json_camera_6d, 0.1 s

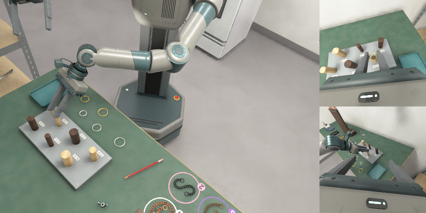R -493 -298 978, 9 100 -4, -98 9 17, 128. L -408 19 977, -57 78 25, -67 -62 40, 31. Camera 923, 11 -63 -77
{"right": {"position": [-0.493, -0.298, 0.978], "rotation": [-0.176, -0.022, -0.984, -0.981, 0.093, 0.173], "gripper": 0.128}, "left": {"position": [-0.408, 0.019, 0.977], "rotation": [-0.470, -0.064, -0.880, -0.675, -0.617, 0.405], "gripper": 0.031}}

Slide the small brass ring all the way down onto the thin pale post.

{"right": {"position": [-0.493, -0.298, 0.978], "rotation": [-0.175, -0.023, -0.984, -0.981, 0.092, 0.172], "gripper": 0.128}, "left": {"position": [-0.408, 0.020, 0.979], "rotation": [-0.470, -0.064, -0.880, -0.675, -0.617, 0.405], "gripper": 0.000}}
